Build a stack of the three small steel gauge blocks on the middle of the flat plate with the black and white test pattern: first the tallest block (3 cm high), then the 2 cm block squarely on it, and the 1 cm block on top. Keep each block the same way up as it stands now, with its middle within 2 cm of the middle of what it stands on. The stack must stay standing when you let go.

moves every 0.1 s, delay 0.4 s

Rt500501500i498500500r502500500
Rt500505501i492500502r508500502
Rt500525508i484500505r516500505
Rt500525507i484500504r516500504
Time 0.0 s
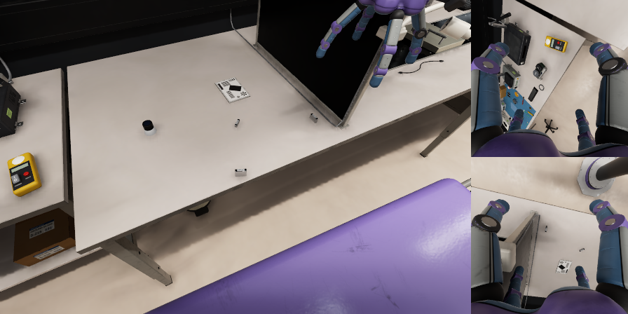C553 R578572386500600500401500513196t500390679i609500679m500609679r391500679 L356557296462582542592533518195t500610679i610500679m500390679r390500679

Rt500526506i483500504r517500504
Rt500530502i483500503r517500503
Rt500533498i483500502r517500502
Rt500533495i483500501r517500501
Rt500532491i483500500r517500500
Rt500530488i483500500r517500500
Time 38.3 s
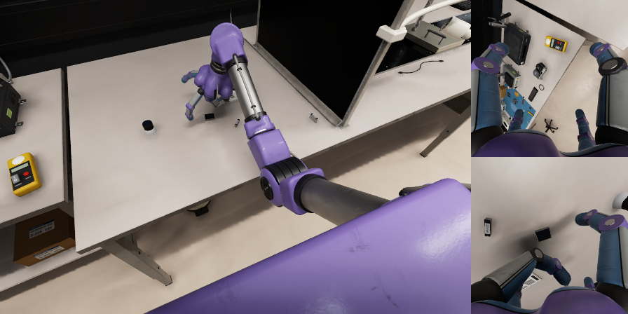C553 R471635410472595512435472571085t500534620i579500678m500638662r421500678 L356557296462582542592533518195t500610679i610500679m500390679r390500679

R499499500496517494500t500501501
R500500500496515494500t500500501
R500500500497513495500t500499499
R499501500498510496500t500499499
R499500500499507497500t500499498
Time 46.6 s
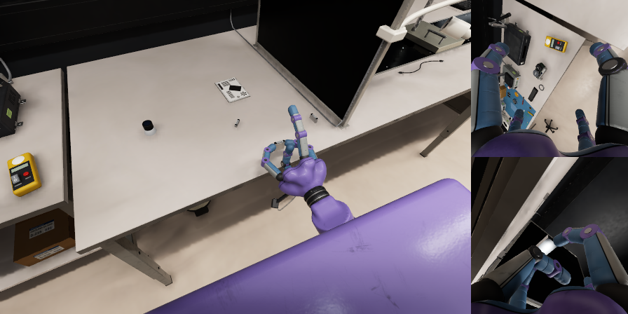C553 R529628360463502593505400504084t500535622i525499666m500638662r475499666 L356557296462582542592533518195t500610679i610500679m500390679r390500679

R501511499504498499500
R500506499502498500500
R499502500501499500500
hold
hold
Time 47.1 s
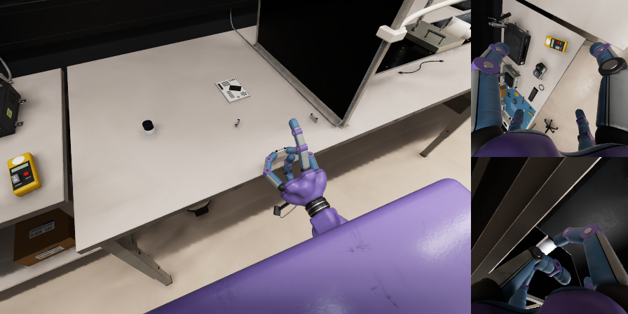C553 R530633357461495592503400495084t500535622i525499666m500638662r475499666 L356557296462582542592533518195t500610679i610500679m500390679r390500679

hold
hold
R500502500
R501504500501500501500
R501505500
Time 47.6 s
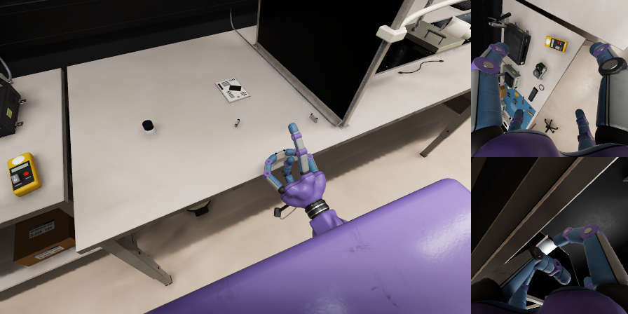C553 R530636357459492591503400492084t500534622i525499666m500638662r475499666 L356557296462582542592533518195t500610679i610500679m500390679r390500679

R500505500502500501500
R500505500
R500506500501499501500
R500505500
R500505501
R500505500
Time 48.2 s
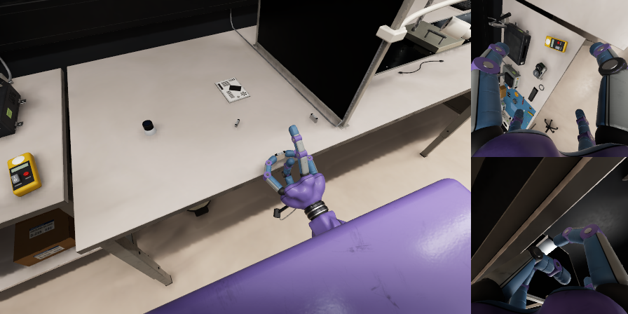C553 R530637357459490591504400491084t500534622i525499666m500638662r475499666 L356557296462582542592533518195t500610679i610500679m500390679r390500679

R501505500
R501504500
R500503500
R500503500
hold
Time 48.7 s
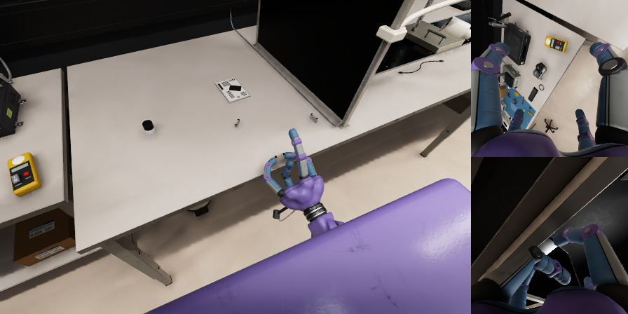C553 R530640357458489590505401490084t500535622i525499666m500638662r475499666 L356557296462582542592533518195t500610679i610500679m500390679r390500679

hold
R500501500
hold
hold
hold
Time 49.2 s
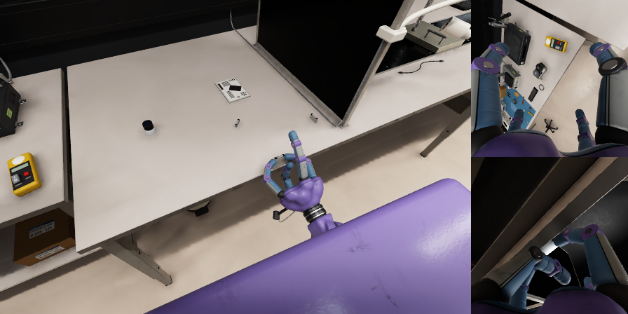C553 R530642357458489590505401490084t500535622i525500666m500638662r475500666 L356557296462582542592533518195t500610679i610500679m500390679r390500679

Ri496499498r504499498
hold
hold
Rt500500501
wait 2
Ri501500500r499500500
Rt500500499
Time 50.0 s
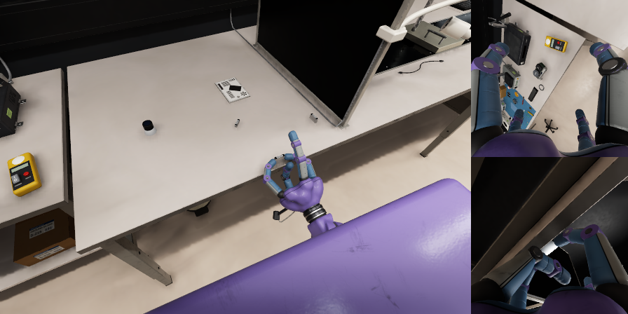C553 R530642357458489590505401490084t500535622i525500666m500638662r475500666 L356557296462582542592533518195t500610679i610500679m500390679r390500679

Ri503500502r497500502
Ri503499501r497499501
Rt500500501i503499501r497499501
Ri503500501r497500501
Ri503500501r497500501
Ri503500501r497500501
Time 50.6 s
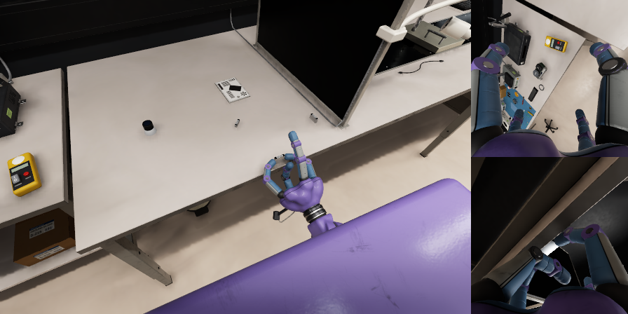C553 R531642357458489590505401490084t500535622i527500667m500638662r473500666 L356557296462582542592533518195t500610679i610500679m500390679r390500679

Rt500500498i503500501r497500501
Rt500500498i503500501r497500501
Rt500499500i502500501r498500501
Rt500500501
hold
